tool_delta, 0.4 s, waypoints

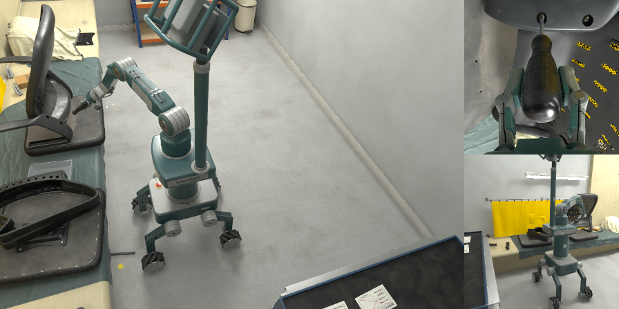R -776 1238 1383, -76 59 -26, -47 -78 -41, 31. Base. Camera 1569, 7 75 65, 100 -9 0

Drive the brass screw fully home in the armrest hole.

R501501503501500607469 B500500500
